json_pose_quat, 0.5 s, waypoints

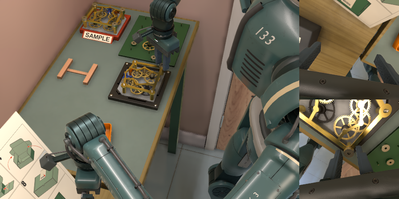R 303 -308 65, -3 1 -100, 62 -79 -2, 29. L 456 205 137, 0 0 -100, 0 -100 0, 110. Base. Camera 331 665 940, 1 -68 -73, -100 -3 1
{"right": {"position": [0.303, -0.308, 0.065], "rotation": [0.009, -0.945, -0.326, 0.010], "gripper": 0.029}, "left": {"position": [0.456, 0.205, 0.137], "rotation": [0.000, 1.000, 0.000, 0.000], "gripper": 0.110}, "base": [0.000, 0.000, 0.000]}

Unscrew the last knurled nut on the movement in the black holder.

{"right": {"rotation": [0.002, -0.972, 0.236, 0.012]}}
